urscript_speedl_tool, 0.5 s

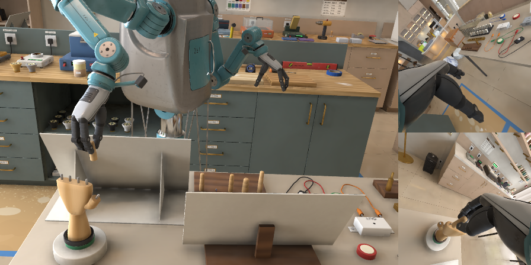R -235 381 783, 1 100 1, -48 1 -88, 6, tips 16 37 124, 25 59 125, 7 56 125. L 319 409 1488, 0 100 0, -92 0 38, 96, tips 15 12 123, 21 -106 124, 4 -106 125. Base. Camera 686, 2 39 92, 100 -5 0

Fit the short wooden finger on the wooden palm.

speedl(in_tool([-0.122, 0.083, 0.051, 0.00, 0.00, 0.19]), a=5) # right
rq_move(255) # right
set_thumb([0.000, 0.000, 0.000]) # right
set_index([0.000, 0.000, 0.000]) # right
set_middle([0.000, 0.000, 0.000]) # right
speedl(in_tool([0.000, 0.000, 0.000, 0.00, 0.00, 0.00]), a=5) # left
rq_move(0) # left
set_thumb([0.000, 0.000, 0.000]) # left
set_index([0.000, 0.000, 0.000]) # left
set_middle([0.000, 0.000, 0.000]) # left
set_base([0.000, 0.000, 0.000])
